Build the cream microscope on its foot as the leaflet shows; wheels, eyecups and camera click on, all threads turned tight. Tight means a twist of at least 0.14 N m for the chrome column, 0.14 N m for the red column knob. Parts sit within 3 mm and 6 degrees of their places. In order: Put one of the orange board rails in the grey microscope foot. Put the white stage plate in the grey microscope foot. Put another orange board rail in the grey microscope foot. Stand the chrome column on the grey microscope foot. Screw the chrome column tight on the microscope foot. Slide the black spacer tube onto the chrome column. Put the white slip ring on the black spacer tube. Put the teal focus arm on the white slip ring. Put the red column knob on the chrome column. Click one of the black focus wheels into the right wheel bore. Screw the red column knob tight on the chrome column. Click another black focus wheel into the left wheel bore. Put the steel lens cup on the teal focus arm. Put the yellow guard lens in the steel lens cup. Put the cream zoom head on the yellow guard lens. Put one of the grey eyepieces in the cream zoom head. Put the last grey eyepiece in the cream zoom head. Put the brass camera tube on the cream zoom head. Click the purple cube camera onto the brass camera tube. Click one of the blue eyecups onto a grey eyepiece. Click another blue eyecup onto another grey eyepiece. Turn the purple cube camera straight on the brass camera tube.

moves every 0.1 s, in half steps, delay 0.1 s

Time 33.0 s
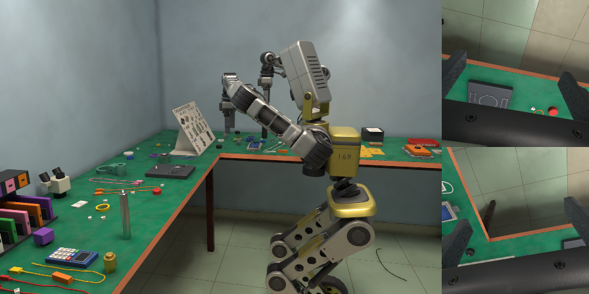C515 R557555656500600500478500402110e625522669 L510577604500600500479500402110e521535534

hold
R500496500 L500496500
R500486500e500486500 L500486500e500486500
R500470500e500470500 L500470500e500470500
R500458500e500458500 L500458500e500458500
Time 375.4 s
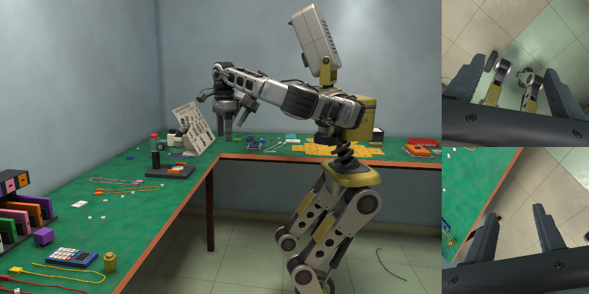C515 R512569595450585484566549557041e538534674 L501565516500600500468500595070e550529466

L500500496 B535502537
B543502545
B551502552
L498502499 B557503558
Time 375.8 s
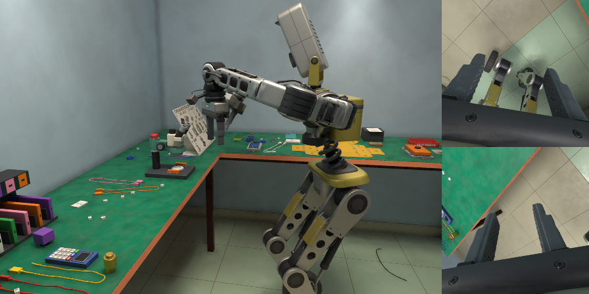C515 R494569581453585478559549564041e508534661 L492565500500600500457500590070e547529456

B561504563
R499500497 B565504567
L501500498 B568504570
B570505571
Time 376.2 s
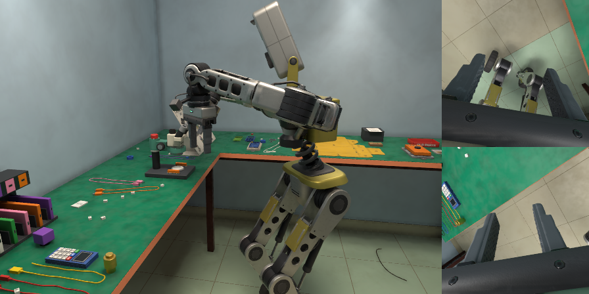C515 R468569554458585469545549574041e465534634 L481565474500600500440500580070e543529441

R501500498 B570505571
B568505570
B565504568
B562504564
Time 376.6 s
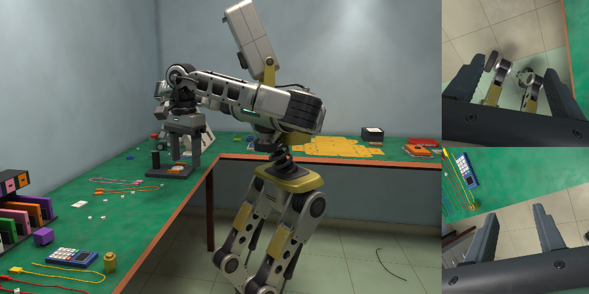C515 R445569518465585461529549582041e426534597 L476565443500600500425500566070e543529424

B557503559
B551502552
B544502545
R501498503 B536501537
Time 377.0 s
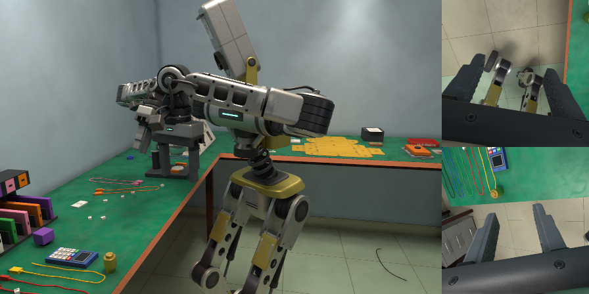C515 R433569487472585456514549586041e402534563 L476565419500600501415500552070e546529412

B528501529
L499498502 B519500520
R501500503 B509500510
R500500504 L498500503
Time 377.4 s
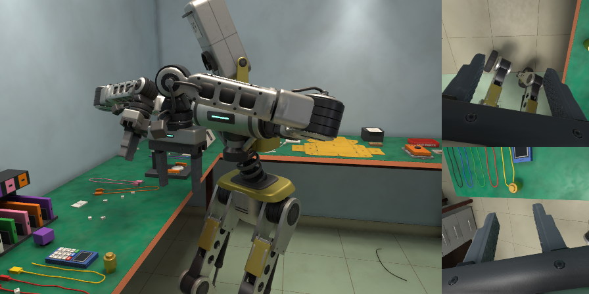C515 R430569472476586454507549587041e394534549 L477565407500600501411500545070e547529407

hold
hold
L501500498
hold
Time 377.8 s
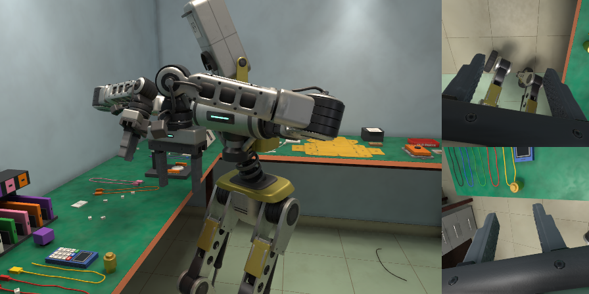C515 R430569473476585454507549587041e394534550 L477565408500600500411500545070e547529408

hold
hold
L496504502500500500540
L478520510
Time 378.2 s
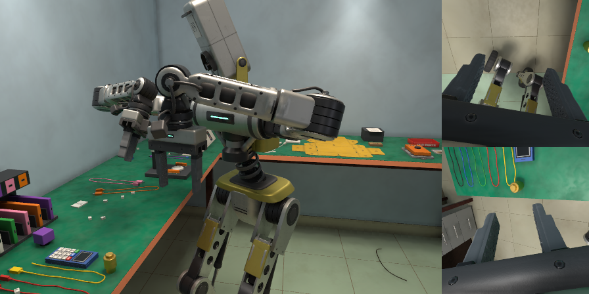C515 R430569473476585454507549587041e394534550 L477565408500600500411500545084e547529407

L455540522500498500500
L435558532
L423570537500496500500
L419574541
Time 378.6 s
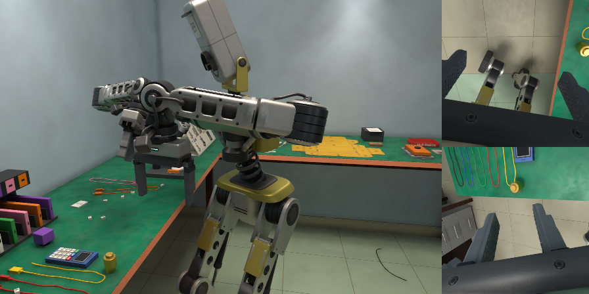C515 R430569473476585454507549587041e394534550 L464577414501600501410500543110e535533408

L419574541499496502500e423524518
L420574539499496502500e424522523
L420572539
L419574541500498500500
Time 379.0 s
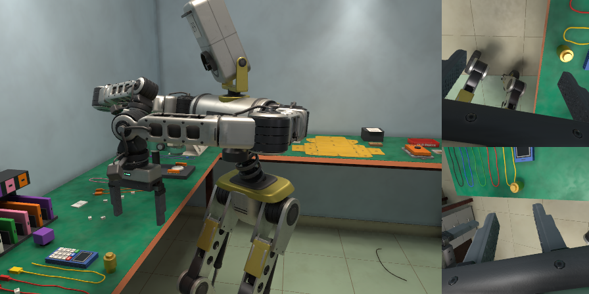C515 R430569473476585454507549587041e394534550 L447593422500600500409500541110e518539413

L419574541500496500500
L420570539499496502500
L426566536499496502500
L443552527
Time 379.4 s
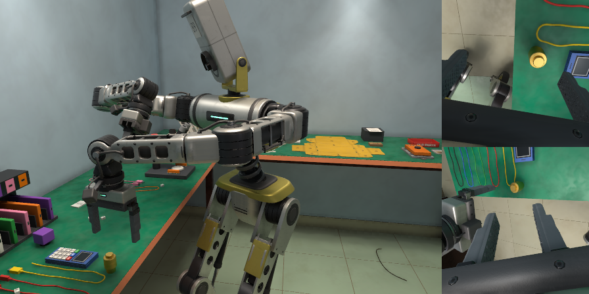C515 R430569473476585454507549587041e394534550 L430608431501600500408501539110e501548424

L462534517
L482514508
L495504501
L498500499
